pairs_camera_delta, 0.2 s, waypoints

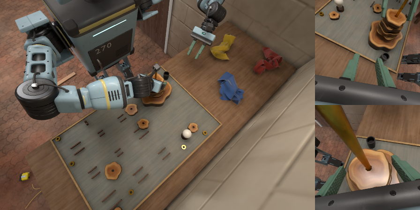R -12 -128 757, 26 -29 92, 91 39 -13, 100. L 186 -263 773, -43 82 39, -83 -53 20, 36. Base. Camera 794, 4 -41 -91

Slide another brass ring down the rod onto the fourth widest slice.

R: position x=+0 y=+1 z=-3 | L: position x=+0 y=+0 z=+0 | base forward=+0 left=+0 turn_left=+0.0
